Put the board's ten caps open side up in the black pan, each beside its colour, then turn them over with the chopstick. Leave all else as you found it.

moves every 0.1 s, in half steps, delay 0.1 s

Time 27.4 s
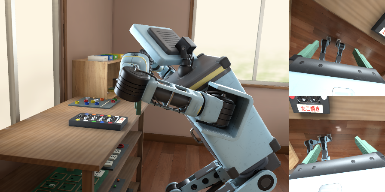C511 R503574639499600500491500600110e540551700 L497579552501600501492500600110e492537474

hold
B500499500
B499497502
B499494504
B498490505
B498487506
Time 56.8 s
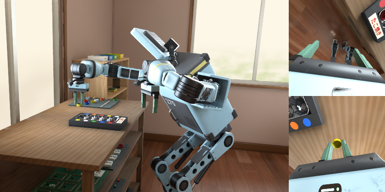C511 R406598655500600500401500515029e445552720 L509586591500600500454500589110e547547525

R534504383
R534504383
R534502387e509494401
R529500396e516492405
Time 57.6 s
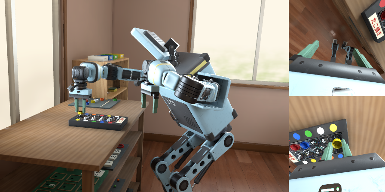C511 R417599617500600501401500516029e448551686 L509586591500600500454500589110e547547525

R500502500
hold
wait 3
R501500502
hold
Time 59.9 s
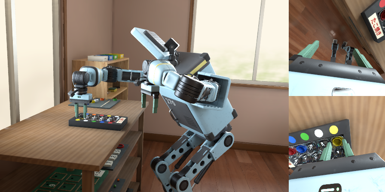C511 R417606617500600500401500516035e447555688 L509586591500600500454500589110e547547525

R500486500
R498472505
R496462524
R493462552
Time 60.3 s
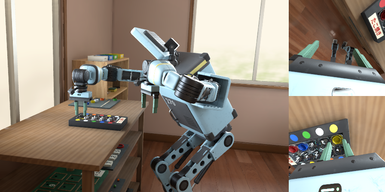C511 R417601619500600500401500516035e447553690 L509586591500600500454500589110e547547525

R488476585e486484584
R486492612500500500503e487490610
R483500625e494502620
R482502629e502508620
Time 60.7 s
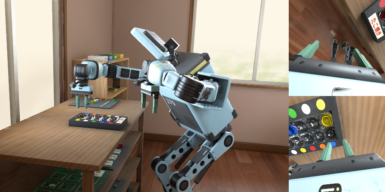C511 R414597642499600500401499516038e444551712 L509586591500600500454500589110e547547525

R483502627e511504610
R483502627
R483500627
R484504628501500497500
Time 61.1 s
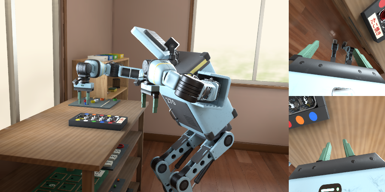C511 R410598670499600500401499516038e448553736 L509586591500600500454500589110e548547525

R482500627
R482500627502500499503
R482500627e542502577
R483502627e543502568
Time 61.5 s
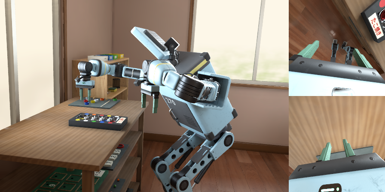C511 R406598698500600500401500516041e457554755 L509586591500600500454500589110e548547525

R483500625e545506563
R483500616
R486502590
R493502561
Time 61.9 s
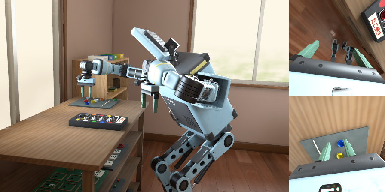C511 R403598723500600500401500516041e465556766 L509586591500600500454500589110e547547525

R497500528
hold
hold
hold
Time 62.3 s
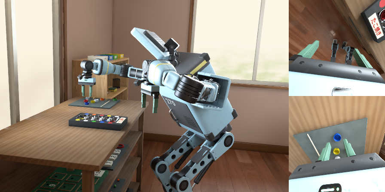C511 R403598726500600500401500516041e467556768 L509586591500600500454500589110e547547525

R498500501
hold
R500510500
R500530500
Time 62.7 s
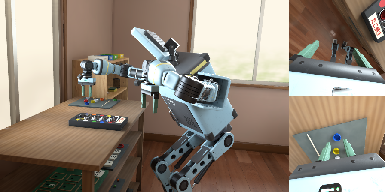C511 R403599726500600500401500516041e467557768 L509586591500600500454500589110e547547525

R498544501
R498544501
R501536502
R501528502
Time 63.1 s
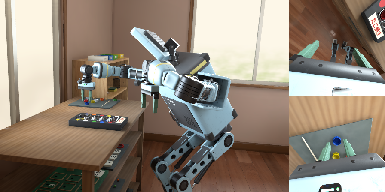C511 R402608727500600501401500516041e467559768 L509586591500600500454500589110e547547525

R500518500
R500510500
R500504500
hold
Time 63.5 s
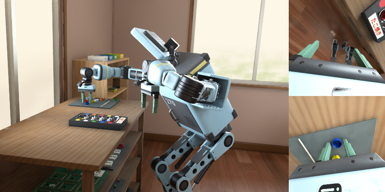C511 R402611727500600501401500516041e467559768 L509586591500600500454500589110e547547525

R500500500499500498484
hold
hold
hold
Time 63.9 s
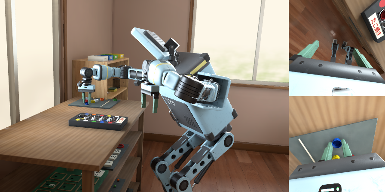C511 R402611727501600500401501516029e467559768 L509586591500600500454500589110e547547525

hold
R500500500501500502494
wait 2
R500486500
R499470498
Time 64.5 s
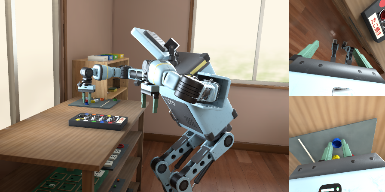C511 R403611727500600501401500516029e467559768 L509586591500600500454500589110e547547525

R501452493
R503442483e492480493
R508452455
R512472422
